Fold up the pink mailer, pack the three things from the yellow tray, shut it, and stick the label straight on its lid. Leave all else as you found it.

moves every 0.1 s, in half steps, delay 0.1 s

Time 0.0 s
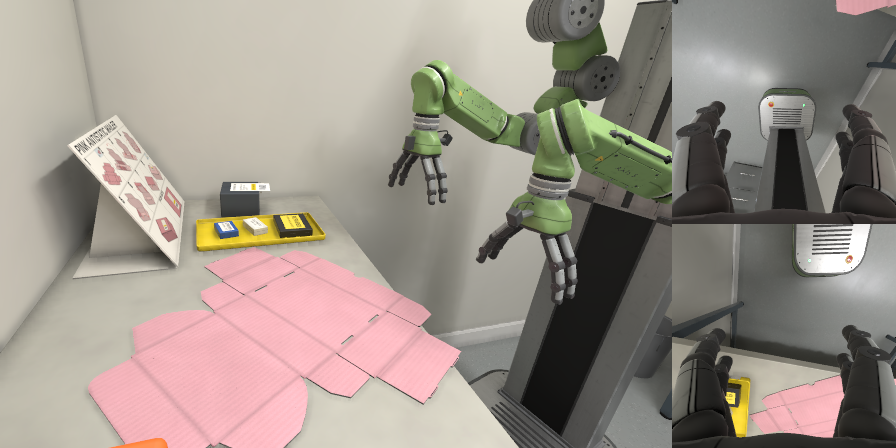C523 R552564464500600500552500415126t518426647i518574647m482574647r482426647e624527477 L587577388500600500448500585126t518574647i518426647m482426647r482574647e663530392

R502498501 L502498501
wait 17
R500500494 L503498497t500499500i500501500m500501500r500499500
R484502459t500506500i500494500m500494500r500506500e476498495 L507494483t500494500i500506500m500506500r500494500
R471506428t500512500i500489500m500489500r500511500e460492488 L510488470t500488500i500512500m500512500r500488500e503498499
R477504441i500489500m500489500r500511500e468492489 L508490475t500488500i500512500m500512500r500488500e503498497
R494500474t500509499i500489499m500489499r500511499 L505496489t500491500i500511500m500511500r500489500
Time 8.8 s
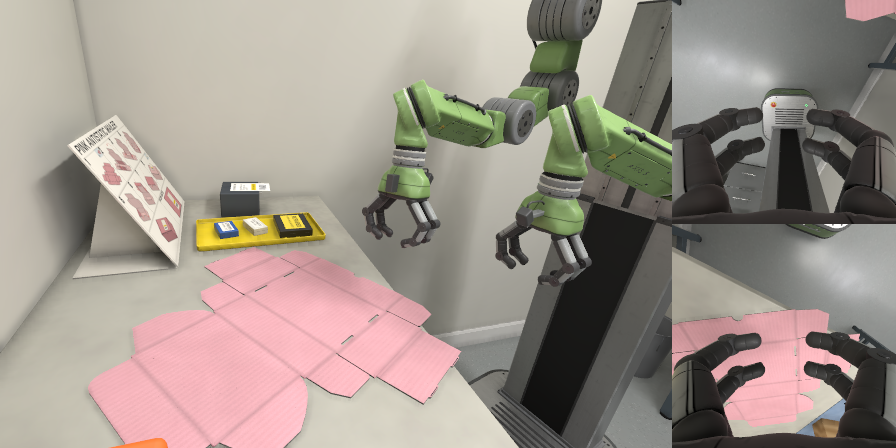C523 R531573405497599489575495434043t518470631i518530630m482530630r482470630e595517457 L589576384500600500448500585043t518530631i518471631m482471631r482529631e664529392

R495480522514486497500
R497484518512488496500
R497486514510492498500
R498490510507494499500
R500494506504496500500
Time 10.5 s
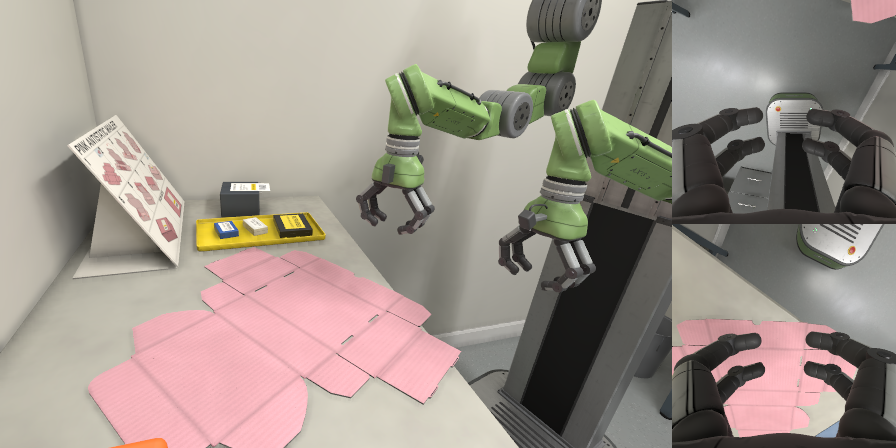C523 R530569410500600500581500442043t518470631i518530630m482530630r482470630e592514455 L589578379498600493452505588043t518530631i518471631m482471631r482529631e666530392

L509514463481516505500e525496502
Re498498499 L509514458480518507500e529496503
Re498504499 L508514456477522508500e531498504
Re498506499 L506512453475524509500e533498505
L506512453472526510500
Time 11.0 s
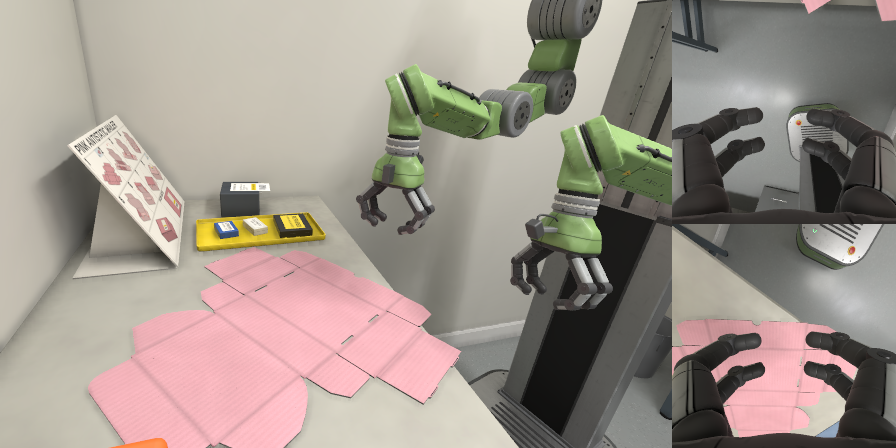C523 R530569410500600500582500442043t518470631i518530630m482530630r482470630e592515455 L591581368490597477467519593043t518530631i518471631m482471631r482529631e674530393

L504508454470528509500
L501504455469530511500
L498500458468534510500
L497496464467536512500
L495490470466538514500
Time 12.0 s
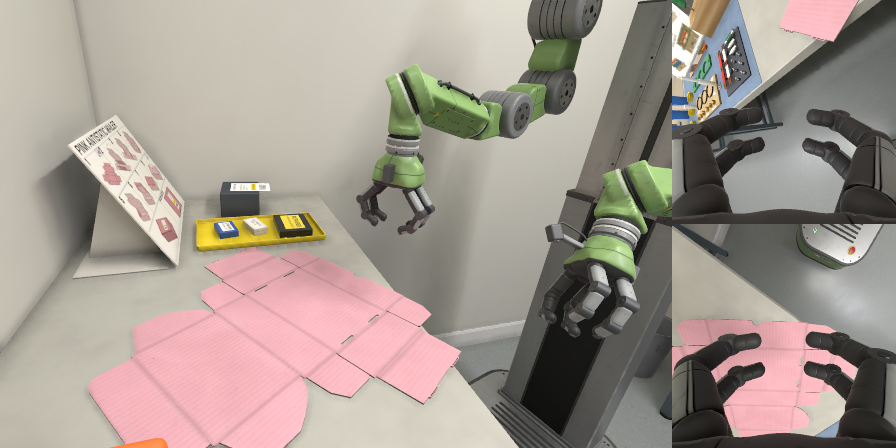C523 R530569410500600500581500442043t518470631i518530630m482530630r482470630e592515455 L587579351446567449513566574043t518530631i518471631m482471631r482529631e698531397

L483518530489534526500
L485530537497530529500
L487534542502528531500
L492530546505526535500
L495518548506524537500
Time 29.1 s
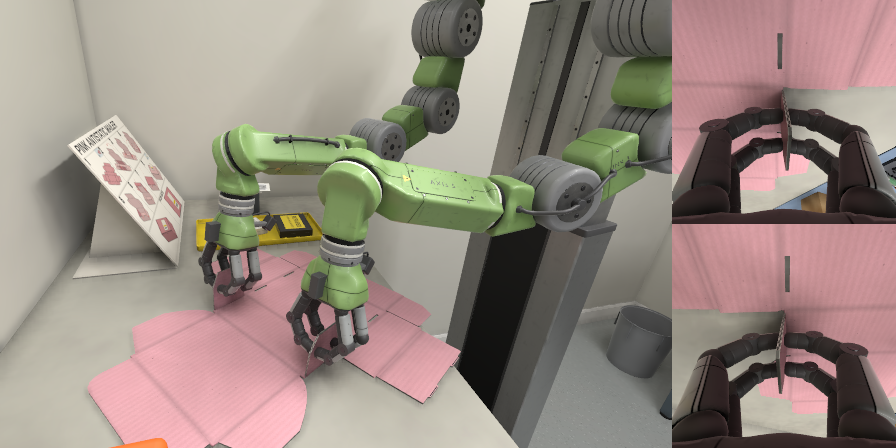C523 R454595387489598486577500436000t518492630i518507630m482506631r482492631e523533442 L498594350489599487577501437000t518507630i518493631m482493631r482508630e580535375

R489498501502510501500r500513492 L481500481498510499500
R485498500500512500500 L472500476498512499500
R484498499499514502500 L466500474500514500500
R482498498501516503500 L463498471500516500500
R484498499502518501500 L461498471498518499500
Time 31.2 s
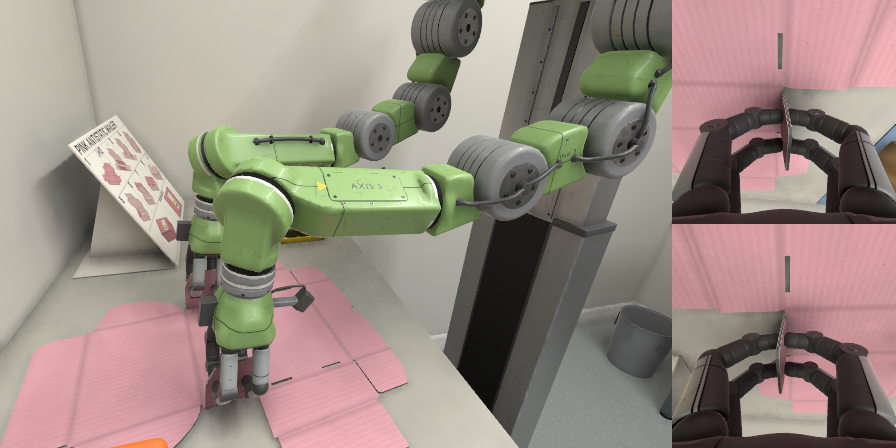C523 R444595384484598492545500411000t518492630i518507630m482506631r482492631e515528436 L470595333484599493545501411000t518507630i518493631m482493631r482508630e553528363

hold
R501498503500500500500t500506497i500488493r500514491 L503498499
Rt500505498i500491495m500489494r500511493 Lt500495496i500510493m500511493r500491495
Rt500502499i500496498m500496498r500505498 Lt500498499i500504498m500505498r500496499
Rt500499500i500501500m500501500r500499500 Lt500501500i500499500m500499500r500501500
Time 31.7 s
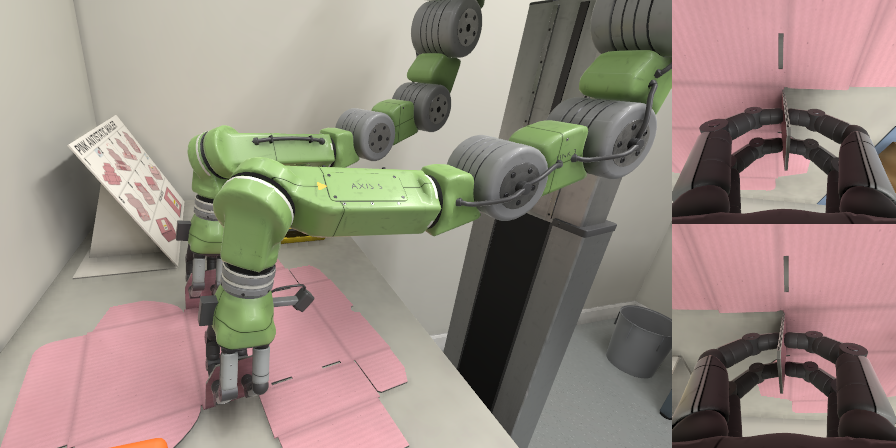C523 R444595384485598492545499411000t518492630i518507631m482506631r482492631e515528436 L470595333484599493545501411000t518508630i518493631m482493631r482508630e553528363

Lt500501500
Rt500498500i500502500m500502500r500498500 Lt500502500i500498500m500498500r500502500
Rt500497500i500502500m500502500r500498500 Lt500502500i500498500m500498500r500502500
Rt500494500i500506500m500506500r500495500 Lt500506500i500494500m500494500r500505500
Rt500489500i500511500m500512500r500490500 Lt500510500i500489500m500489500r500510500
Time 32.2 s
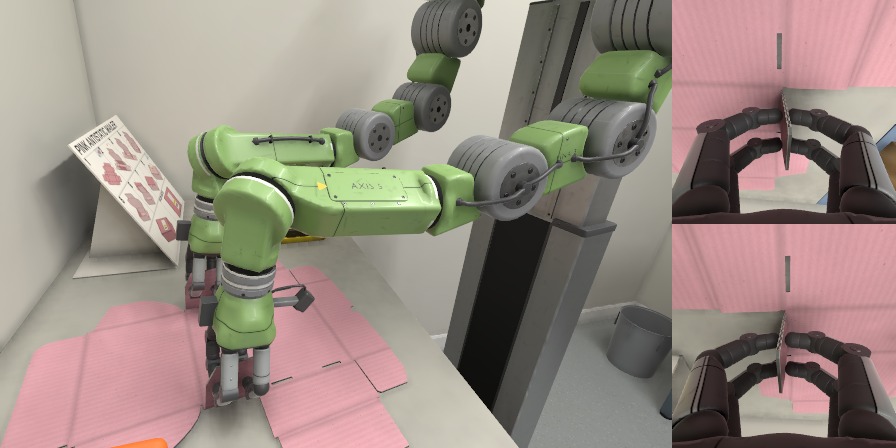C523 R444595384484598492545500411006t518488630i518510631m482510631r482489631e515528436 L470595333485599493545500411006t518511630i518489631m482490631r482511631e553528363

Rt500486501i500516500m500516500r500485500 Lt500515501i500485500m500484500r500515500
Rt500485501i500516500m500517500r500484500 Lt500515501i500484500m500484500r500516500
Rt500491500
hold
hold
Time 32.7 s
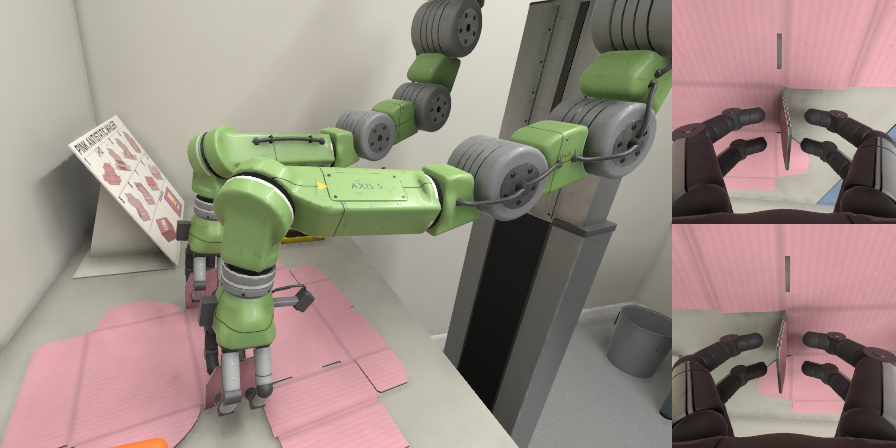C523 R444595384484598492545500411041t518471631i518528631m482529631r482471631e515528436 L470595333485599493545500411042t518529631i518471631m482472631r482528631e553528363

Rt500499500
R503494503i500501500 L502496501t500500499
R503472503 L502474501
R503448505 L506448500
R507436519500500494500 L520434496505502497500
R515440538498500487500 L538438491513502494500
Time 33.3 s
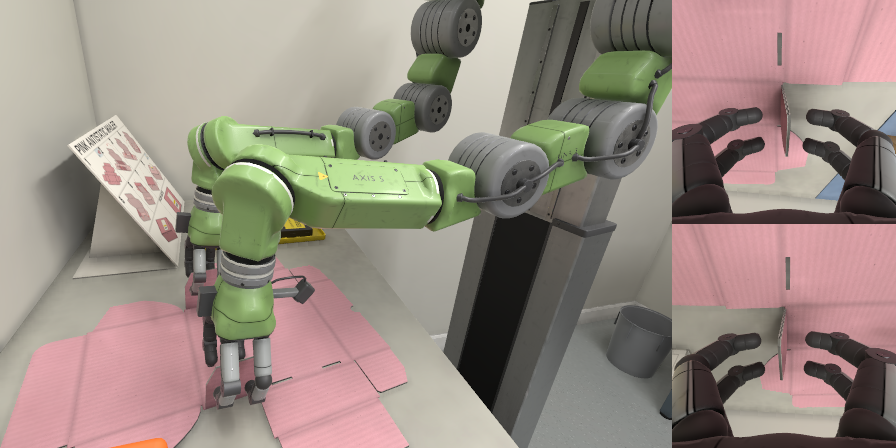C523 R444588385485598492545500411044t518470631i518529631m482530631r482470631e516525437 L470588332485599493545501411043t518529630i518471631m482471631r482529631e554525362

R527458561495498477500 L563458487520500492500
R538482577494498473500 L585482485525502489500
R554500580492498474500 L596500495526502490500
R568508575492498479500 L599508511523502493500
R582514564492500485500 L600514530517500499500
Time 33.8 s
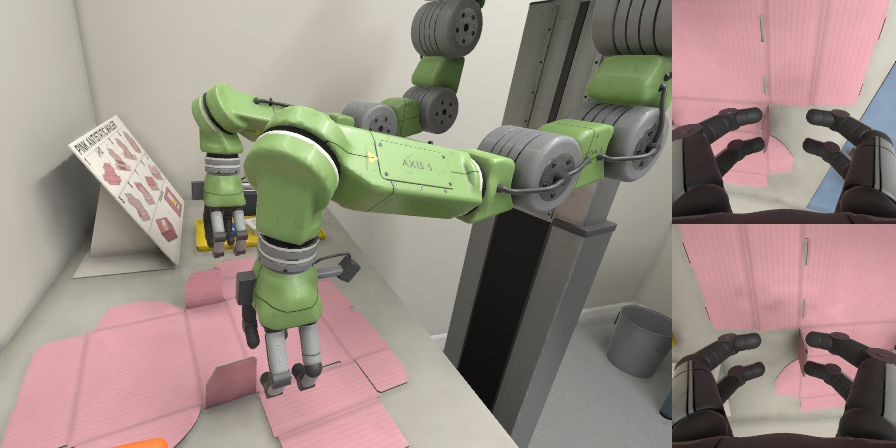C523 R454581401503599486545486412044t518470631i518530631m482530631r482470631e521525449 L489581331491599511544514412043t518529630i518471631m482471631r482529631e565524360

R590518554490500491500 L598518542512500502500
R593526549494500494500 L595524545508500502500
R588532547 L589532543
R579546542503500499500 L581548541499500497500
R568558537508500502500 L571558533494500494500
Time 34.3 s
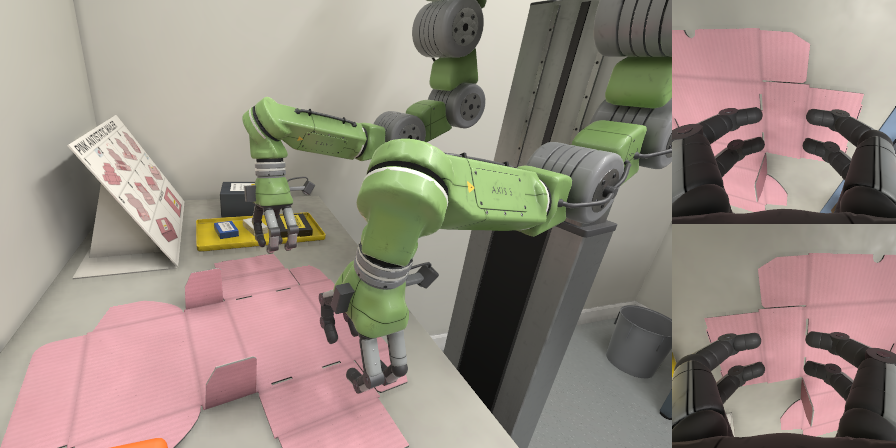C523 R476587415509598481544479413044t518470631i518530631m482530631r482470631e542532460 L513587341489598518544521413043t518529630i518471631m482471631r482529631e587531371

R554560528511500504500 L555560526492500493500
R538554521510500503500 L537554516493502496500
R519542512 L520542509495502496500
R506530506502500501500 L510528503
R501514503 L502514501
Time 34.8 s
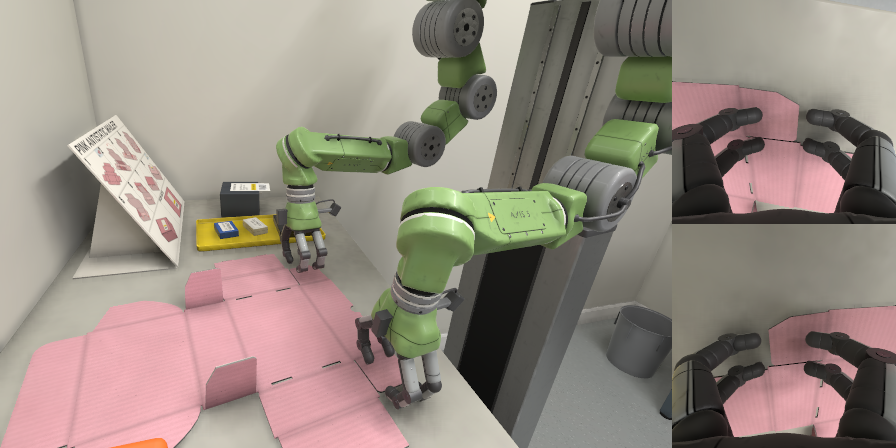C523 R486601420506599487544486412044t518470631i518530631m482530631r482470631e550536464 L524601345494599512544514411043t518529630i518471631m482471631r482529631e594536376

R502504501
hold
hold
R509504492 L499504510
R513504485t500501500 L498504520r500501501
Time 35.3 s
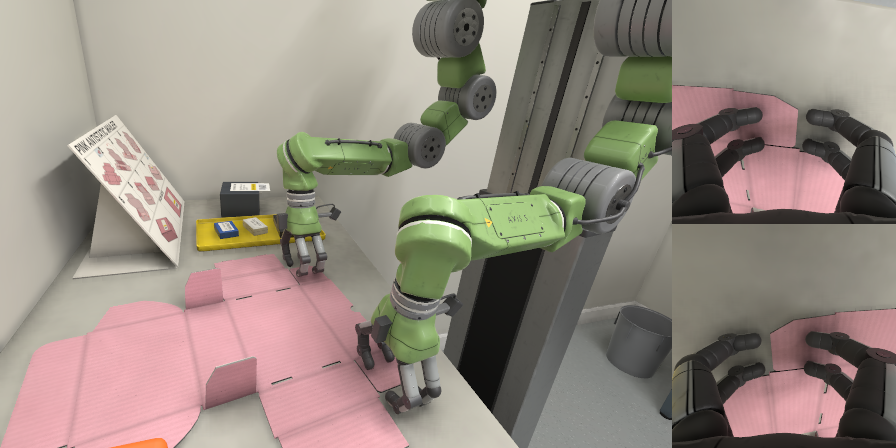C523 R486602420506599488544487411044t518470630i518530631m482530631r482470630e550536464 L523602346494599512544513411043t518529630i518471631m482471631r482529630e594536376

R514504483 L497504522t500500501
R513504487 L496504518
R509504490 L496504513t500500501
R507504492r500501500 L496504511
R506500494t500501501i500498499m500498499 L498500508i500504498m500504498r500495499
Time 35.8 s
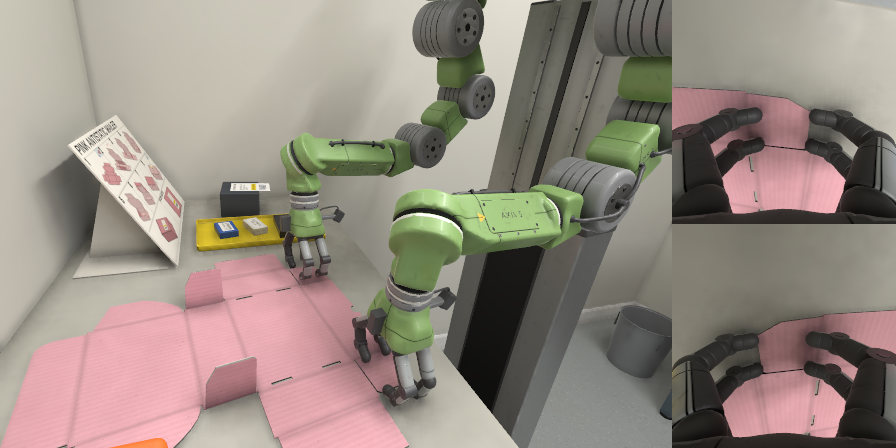C523 R488602417505599488545487411046t518468631i518530631m482530631r482468631e550536464 L523602349494599511544513411046t518533631i518471631m482471631r482533631e595536376

R506494496t500504500i500494498m500493498r500507498 L500496506t500495499i500507498m500507498r500492498
R506488496t500505499 L500490506i500506498m500506498
R504482495 L498482508
R505470491494500498500m500498499 L496468511505498504500
R509458486490500497500 L494458517509498505500
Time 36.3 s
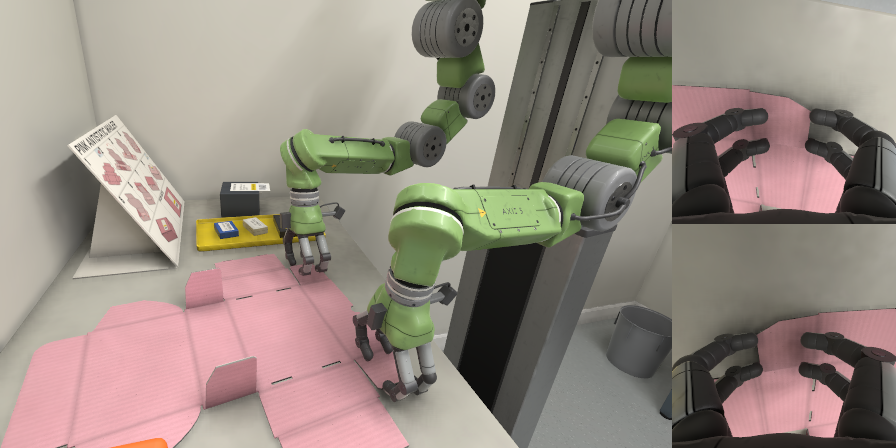C523 R488598417506599488544486412041t518467632i518524629m482523629r482468631e551535464 L522598349494599512545514412041t518533632i518477629m482477629r482532631e595534376

R514448475483500493500 L489450526517500507500
R519446466478500489500 L483446534522500511500
R525450455471500484500 L477452545529500514500
R527460448468498483500 L475460553535500515500
R529476444464498480500t500504500m500501500r500505500 L473474557536502518500t500497500i500498500m500498500
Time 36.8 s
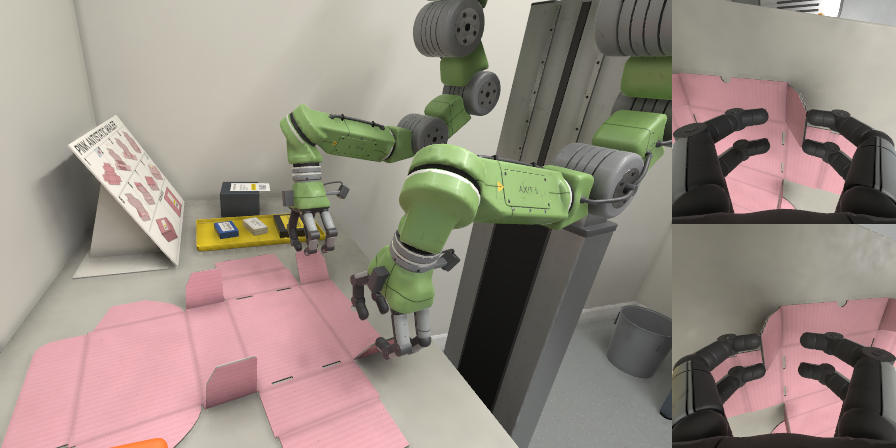C523 R493584408515594469542465416036t518472629i518524629m482523629r482473628e551531464 L518584358484594531543535417035t518528629i518477629m482477629r482526628e595529376

R528486446462500479500t500501501i500501501m500502501r500501501 L472486554538502519500t500499501i500497501m500497501r500500501
R527500450462500481500i500502501m500503501 L475500553538500519500t500501501m500496501
R525512455462500481500t500498501i500503501m500503501r500498501 L476512547538500519500i500497501r500503501
R519528466462500481500m500503501r500497501 L485528535538500521500t500502501
R513538479462500481500i500502500 L491536522538500521500m500498500r500503501
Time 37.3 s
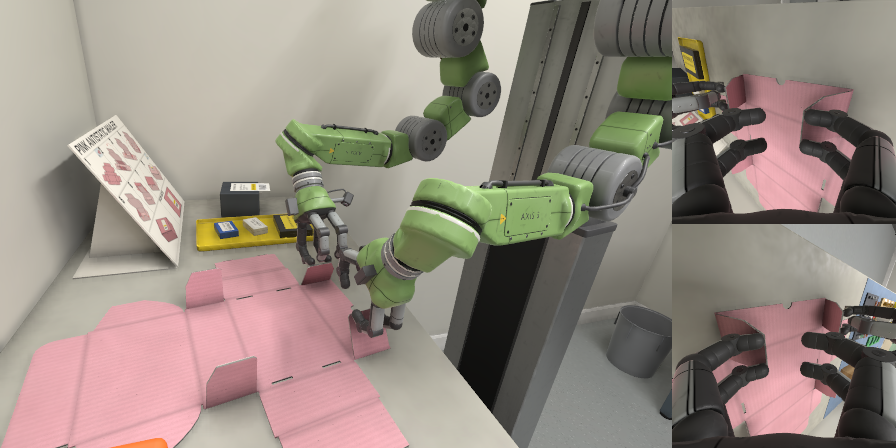C523 R499585395530575441534434433038t518473630i518526630m482526630r482475629e550533465 L511585371471575559534566433038t518528630i518473630m482473630r482526629e594532375

R507538492466500483500t500499501i500502501m500503501r500497502 L499538510536498518500t500502501i500497501m500497501r500504502
R502528501469502484500t500498501i500503501r500497502 L502528501531498516500
R499516504480502491500m500502500r500498501 L503516497518500510500t500502501r500502501
R501502504492500498500 L503502499
R501472503502500501500t500497501i500501500 L502472501498500499500
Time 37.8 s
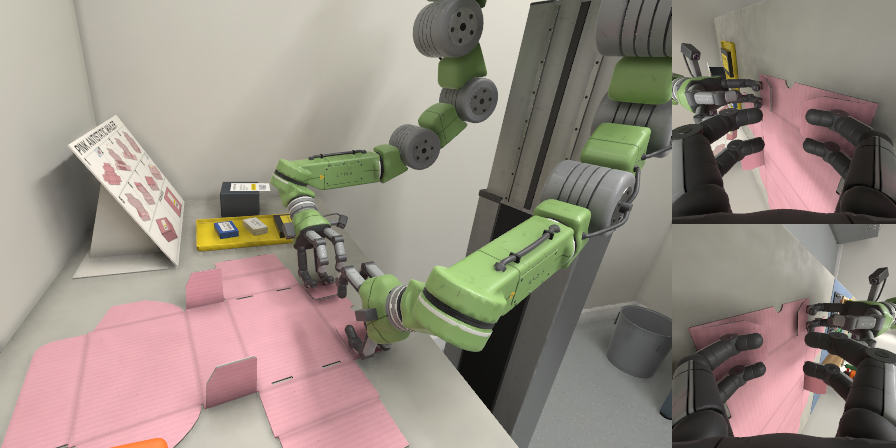C523 R500591394537557427526418449041t518472630i518529631m482529631r482471631e548537464 L511591372464557573526582449042t518529631i518471631m482471631r482530631e592536372

R501446503505500504500 L503442499492500498500t500502500
R492428506510500507500 L498424487487500494500
R480424510518500510500 L494422473482500492500t500501500
R461438510524500512500t500501500 L485438455474500489500t500499500
R444458509529500514500t500501499 L474460443468500488500
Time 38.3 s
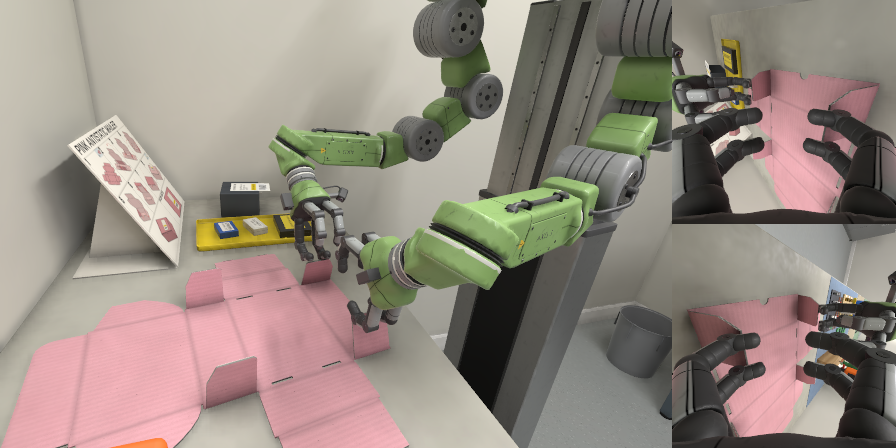C523 R495575396532568434531427439044t518469631i518529631m482529630r482471631e547531464 L509574366467569564531572438044t518531631i518471631m482471631r482530631e592529372

R436480496531498514500 L461482439466498489500
R434496483533498515500 L453498443465496493500
R435508473532500517500 L448508445463496497500
R436512469532502517500 L448512447461496498500
R440512466532500519500 L448512447461496498500
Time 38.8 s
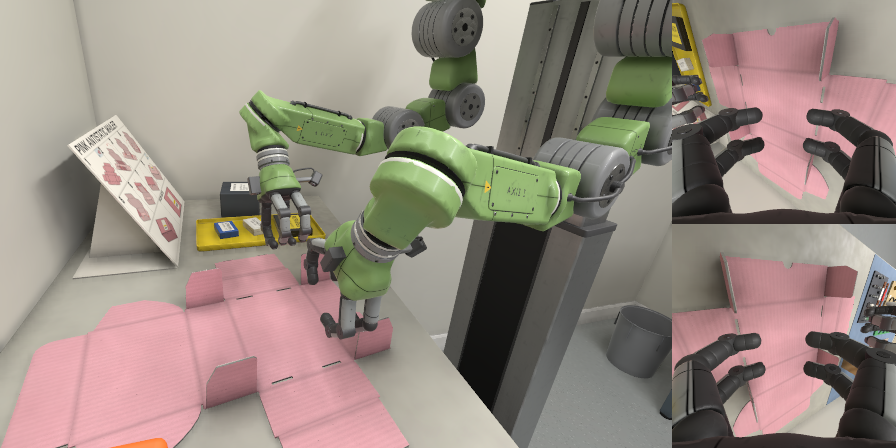C523 R477575392522588458539452422043t518470630i518529631m482529630r482471631e532526455 L497574350471588538537547420043t518530631i518471631m482471631r482530631e581528367

R440512466532500519500 L447512449461496498500
R447512470529500516500 L453510456465496499500
R455510475523502514500 L461510464470498501500
R477504486 L479506481483498501500
R495500496504500506500
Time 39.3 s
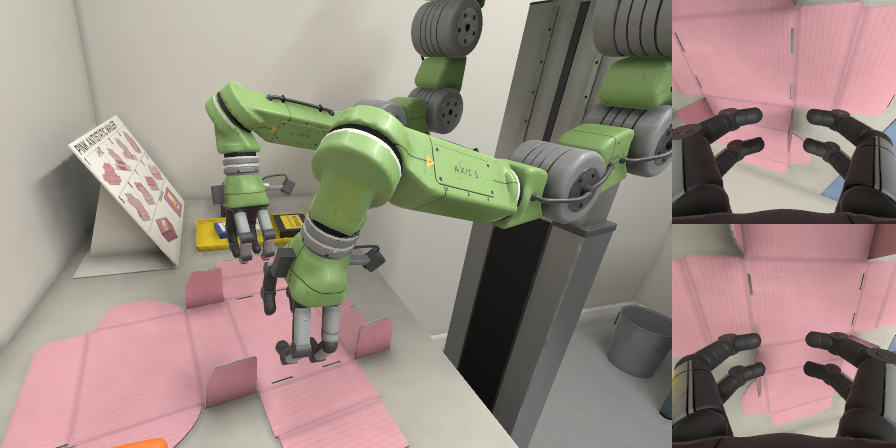C523 R464578385512597478544475413043t518470630i518529631m482529630r482471631e521523443 L486578339472595513539524411043t518530631i518471631m482471631r482530631e573528365

hold
L503496503
R504500501 L505498504t500497500i500503500m500503500r500497500
R516510490506500502500 L525498512496500499500t500494500i500505500m500505500r500495500
R530520480513500506500 L551496525493498496500t500495500i500505500m500505500r500495500
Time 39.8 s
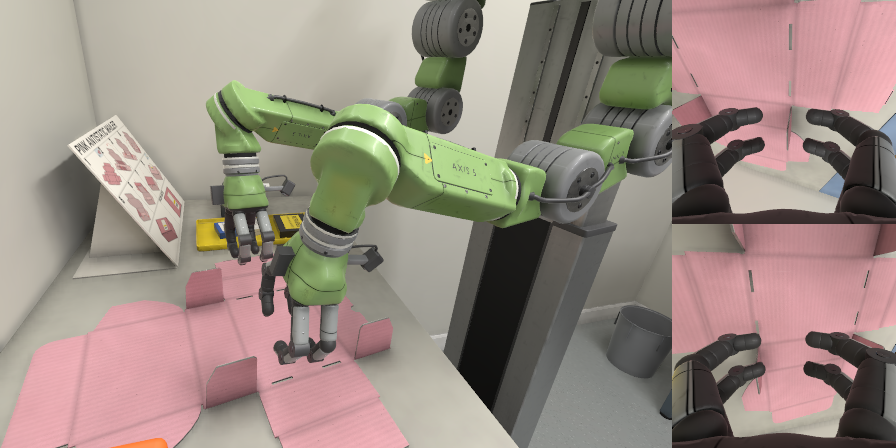C523 R466579385510597480544478413043t518470630i518529631m482529630r482471631e522523443 L488577340471595512540523411039t518527631i518473631m482473631r482528631e575529366

R540524475516500509500 L576494537491498495500t500496500i500505500m500505500r500495500e564516537
R543526476516500509500 L591492544489498494500i500505500m500505500r500495500e577514542
R546532475518500510500 L596494548487498494500t500498500i500505500m500505500r500495500e583508543
R542536476518500510500 L593498549488498492500t500498500i500505500m500505500r500495500e584502540
R531544481513500506500 L590508552490498493500t500497500i500505500m500505500r500495500e585502536
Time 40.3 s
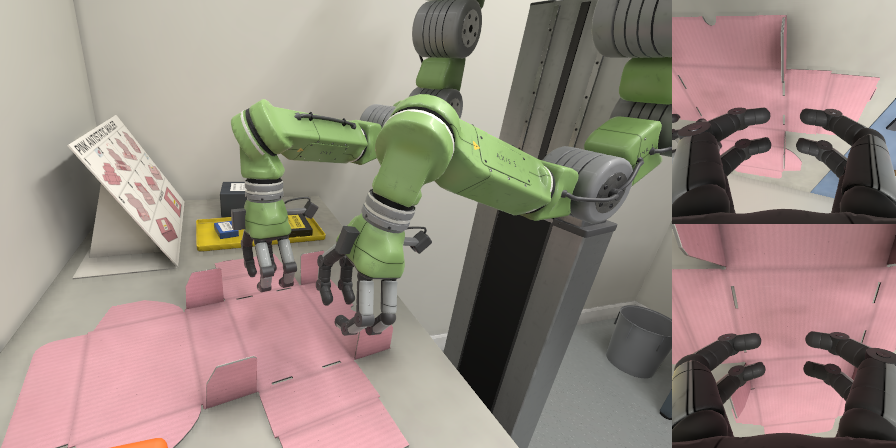C523 R476587379502600496545495411043t518470630i518529631m482529630r482471631e528526437 L510576350475597501543512410027t518523631i518480631m482480631r482521631e595532377

R519550487508500502500e505508491 L587514557490498493500t500497500i500505500m500505500r500495500e587504530
R511552493503500503500 L582520558490498493500t500496500i500505500m500505500r500495500
R507550498 L578526557490498493500t500496500i500505500m500505500r500495500
R506542500 L565534546493498496500t500496500i500505500m500505500r500495500
R502532501500500500500 L546544534495498496500t500496500i500505500m500505500r500495500
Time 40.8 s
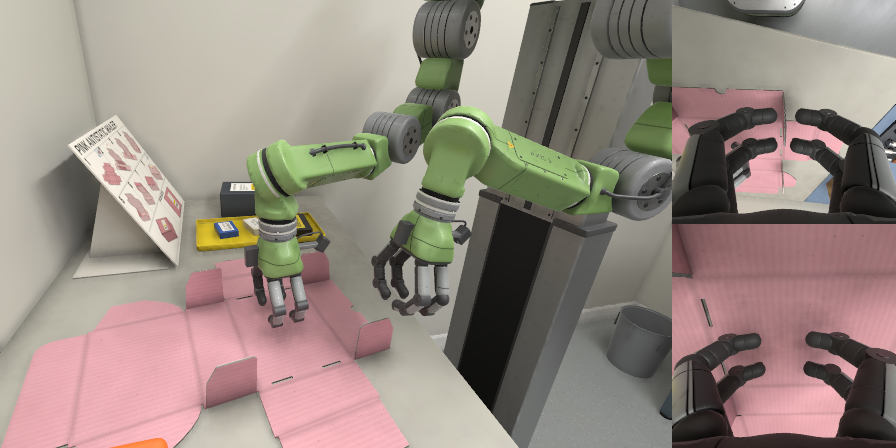C523 R479600377500600500545500411043t518470630i518529631m482529630r482471631e529529435 L530581364480598492545501411014t518517631i518487631m482487631r482514631e617532382

R502526501 L524554518t500496500i500505500m500505500r500495500
R499524502 L508560507t500495500i500505500m500505500r500495500
R501524503 L501556503t500495500i500505500m500505500r500495500
R501530504m500501501 L499544502t500495500i500505500m500505500r500495500
L498526499t500495500
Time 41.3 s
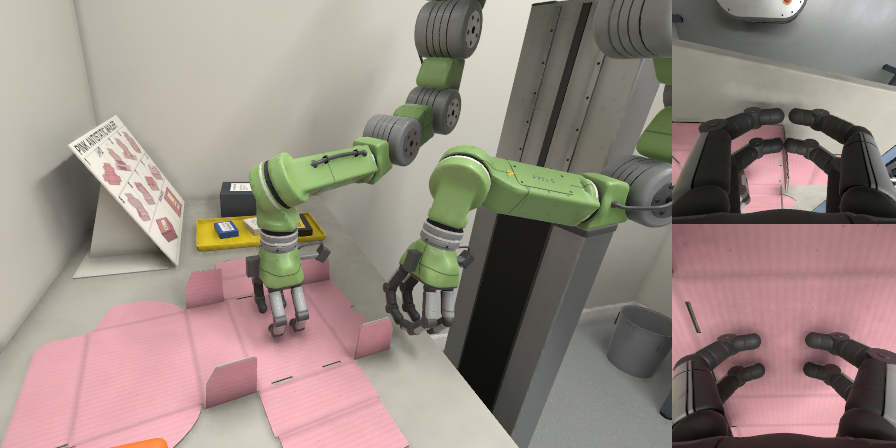C523 R479602376499600499545500411043t518470629i518529629m482529629r482471629e528530434 L534595366481598490545500411001t518510631i518494631m482493631r482507631e621535382

Rt500501502r500500502 Lt500495500
Ri500501503m500502503 Lt500495499r500497499
Rt500501503r500499503 Lt500498498i500505497m500505497r500494497
Ri500501504 Lt500498498m500506497
Rt500501503r500499503
Rt500501503m500502503r500499503 L494502498
Ri500502504r500499503 L490502497i500504498
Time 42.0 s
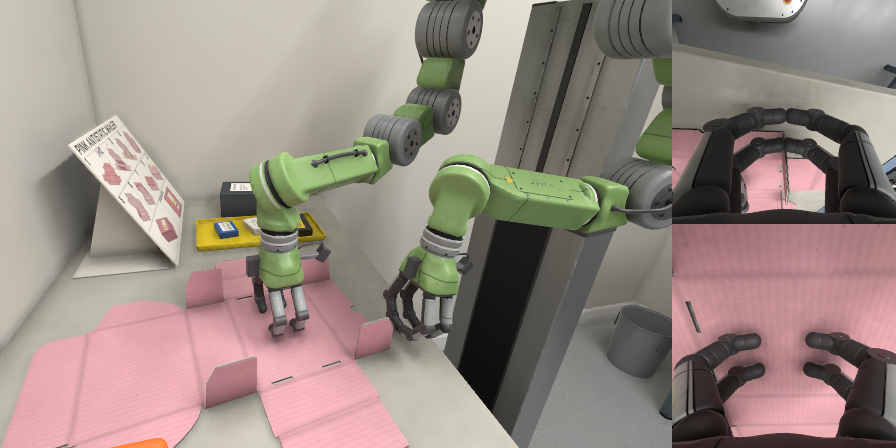C523 R479602376499600499546500411043t518470630i518529630m482529630r482471630e528530434 L534596366481598490545500411000t518507631i518495631m482494631r482506632e621535382

Rt500501503 Lt500498498m500504497r500495497
Rm500503503 Lr500496497
Rr500498503 Li500503498
R501532503 Lt500499499
L493500496
L485500489
Rr500497503 L476496482501502496500m500503498r500497498
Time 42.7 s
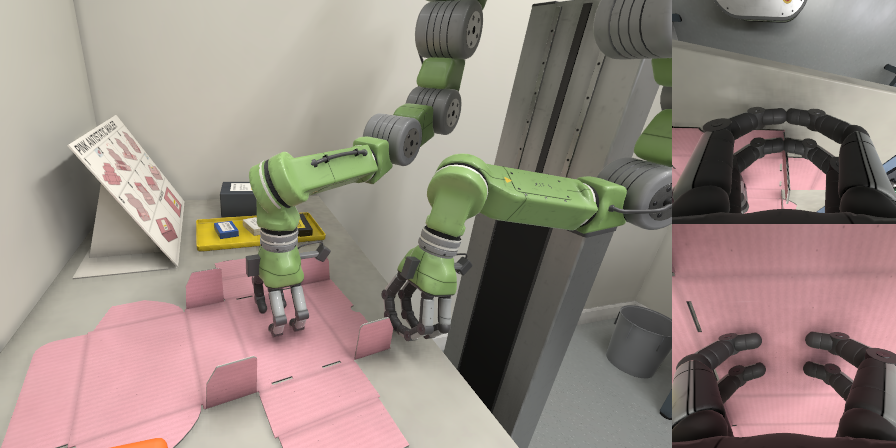C523 R479602376499600499546500411043t518471631i518529630m482529631r482471630e528530434 L532596365481598490545500411000t518508631i518495631m482494631r482506631e619536382

Rm500504503 L469484479504502493500
L466474483506500489500
Ri500503504 L458466480507500485500i500503498r500497498
Rm500504502 L452464478510500482500m500503498
Rt500499502 L447466476510500482500
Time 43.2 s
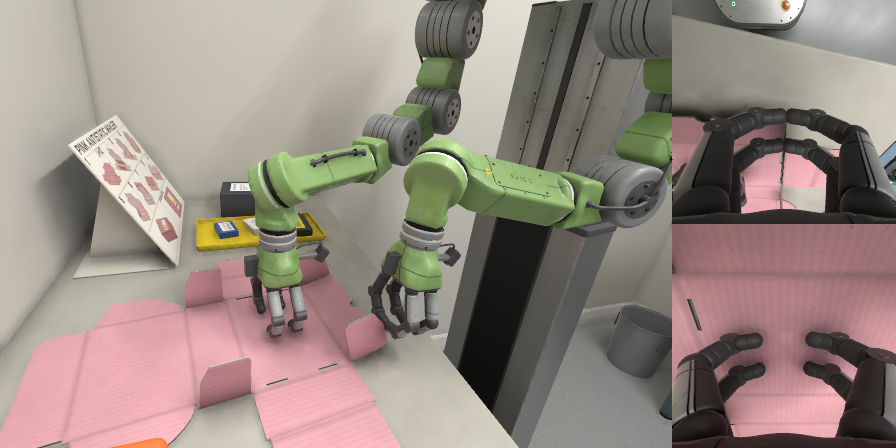C523 R478602375499600499545499411042t519472631i518529631m482529631r482471631e528529434 L525590361491600496545500410000t518508631i518495630m482494630r482506630e604534380

Rm500504502r500497502 L443470475511500480500i500502498
L441480475511500480500i500503498r500498500
Rt500498502 L438490476511500480500
Ri500503503 L440502477509500480500
Rt499497502r500496502 L443512475509500480500
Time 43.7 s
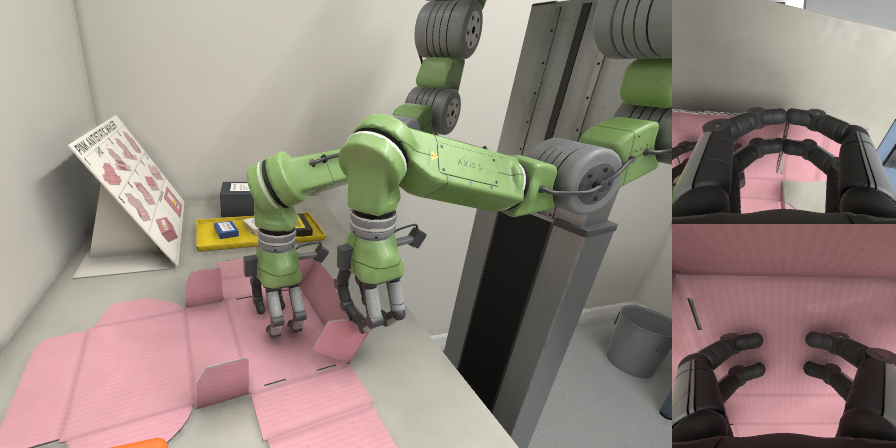C523 R478602375499600499545499411042t519472631i518529631m482529631r482471631e528529434 L512584355508600504545500410000t518508631i518495630m482493630r482505628e580527373

L449520477508500482500r500499501
Rm500505501 L457522482507500483500t500499499m500503499
Rt500497502 L476518490
L489508496t500495497i500509495m500510495r500493498
Rt500497502 L492490498499498502500t500487491i500519486m500521485r500482490
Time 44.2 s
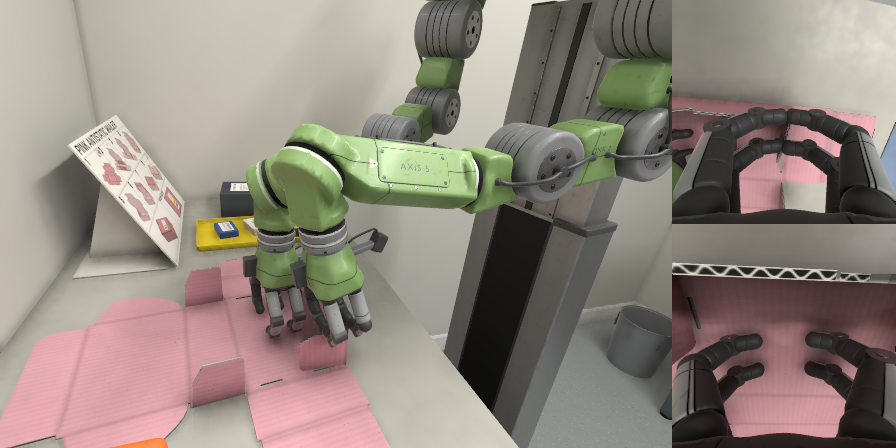C523 R478602375499600499545499411042t518471630i518529630m482531631r482470630e527529433 L504586352518598509544500410000t519508630i518496630m482493630r482505627e566524368

Rt500497502 L492472498498498506500t500480484i500527475m500529474r500474479e510496503
Rm500502502r500498503 L490454497497500510500i500527475m500528475r500473477e511494504
Rt501496503i500504504 L496458499498500508500i500526476m500527476r500473477
L498472499t500482486m500527477
Lm500528477
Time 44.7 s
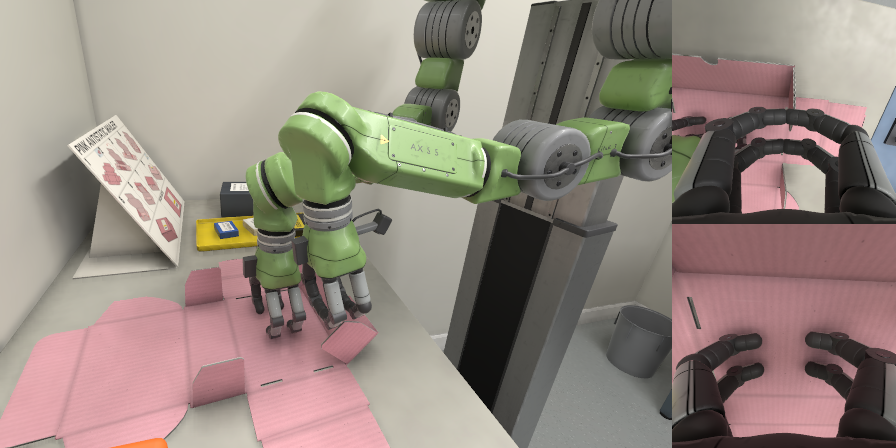C523 R478602375499600499545499411042t519471630i518529630m482531631r482469630e528530434 L503577351512599507545501411000t519506629i518497629m482495629r482505629e568522369

Rm500502502
Rm500501502r500499503 Li500527476r500472477
Ri500505504 Lt499486489i500522482m500523482r500477482
Lt499490492i500517487m500518487r500482487
L501502503t500494495i500511492m500512491r500488492
Lt500498498i500504496m500506496r500494496
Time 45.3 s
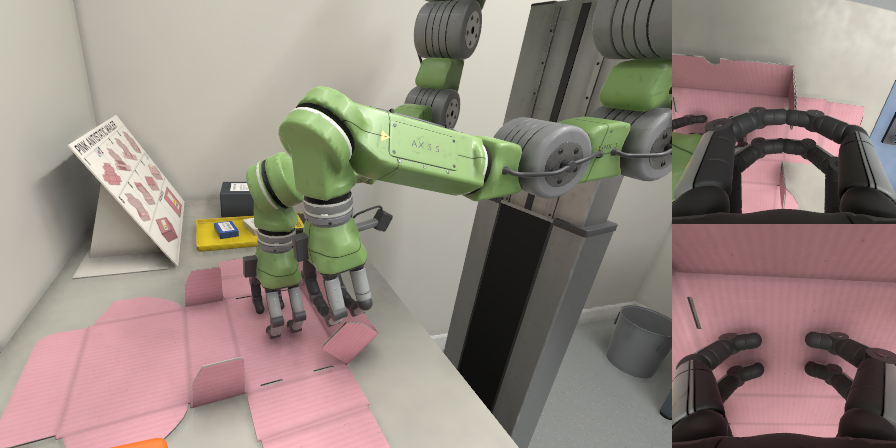C523 R478602375499600499545499411042t519471631i518529630m482531631r482469630e528530434 L503577351512599507545501411000t518507629i518497629m482495630r482505629e568522369

Rr500500503 Lt500502500i500499500m500500499r500500499
Rt499496503m500500502 L500500500t500502500i500498500
Ri500506504
hold
Rt500496502m500500501 L496500486499502504500t500502500i500497500m500498499r500503500
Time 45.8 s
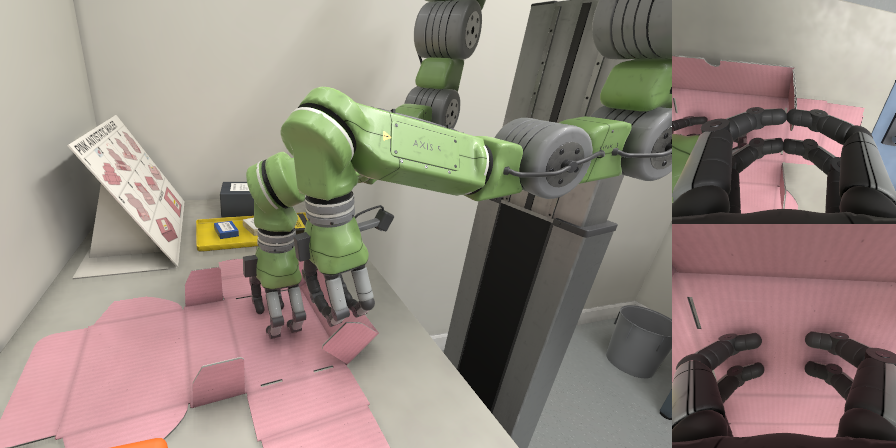C523 R478602375499600499545499411043t518471631i518529630m482531631r482470631e528530434 L503577351512599507545501411000t518510630i518495629m482493630r482506629e568522369

L490500465501502509500t500511502i500487502m500487501r500514502
Rm500499501 L488500446503504511500t500519502i500477502m500477501r500524502
Rr500501502 L487498437504504514500t500519501i500477501m500476501r500524501
L489502431503504516500m500484500r500516500
L490506427503504516500t500505499i500493499m500493499r500506499
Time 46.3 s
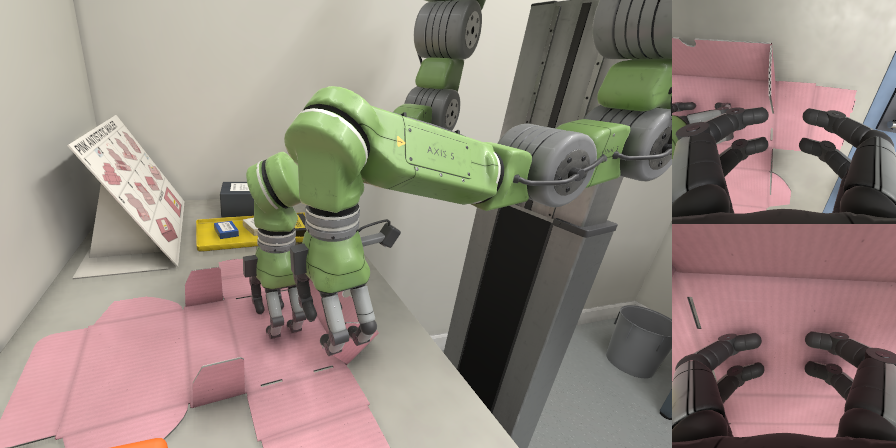C523 R478602375499600499545499411043t518470631i518529630m482531631r482470631e528530434 L500577338502600509542507409042t518530631i518472631m482470631r482530631e568524364

Ri500507503 L496514427502504513500m500499500
Ri500507504m500498501 L504524430501502509500t500499500r500499500
L510536438503502505500m500501500
L514542444503500503500
L513550454501500503500i500501500m500501500r500499500
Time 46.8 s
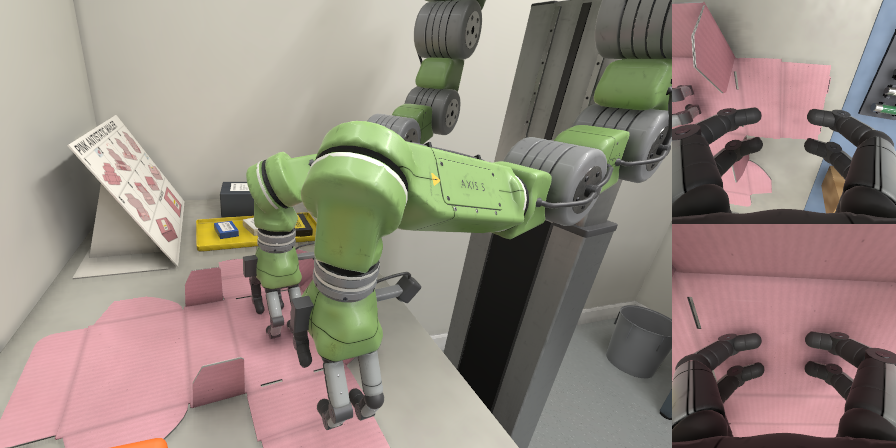C523 R478602375499600499545499411043t518470631i518529630m482531631r482470631e528530434 L502584321495599513539513409044t518530631i518470630m482469631r482531631e567528356

Rr500502503 L512552462
Rm500497501 L509554471m500501500r500499500
L506552483m500501500r500499500
Ri500508504 L502538492
L501518498
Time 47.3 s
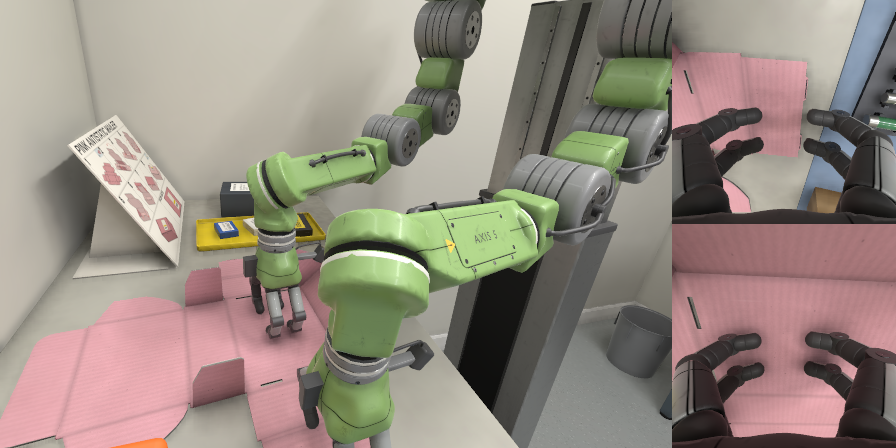C523 R478602375499600499545499411043t518470631i518529630m482529631r482470631e528530434 L504597314495599513539514409044t518530631i518470630m482470631r482530631e568532353

Rt500497503
Rr500502502
hold
Rm500499500r500502502 L498506499
L498516499502500501500
